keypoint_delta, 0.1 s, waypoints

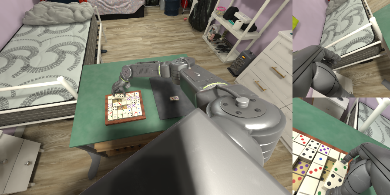R -177 622 422, 5 98 -20, -100 6 3, 37, tips 13 5 105, 12 73 105, 6 37 53, -9 34 48, -18 34 43. L -516 281 35, 0 100 0, 57 0 -82, 81, tips 13 10 103, 18 -89 104, 3 -90 105, -11 -90 102, -24 -88 86. Base. Head -35 57. Camera 1416, 0 84 55, 100 0 0

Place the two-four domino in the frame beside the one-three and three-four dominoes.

R478515488481503510513497493t501513500i502487500m500500500r500500500l500500500 L500500500500500500500500500 B500500500
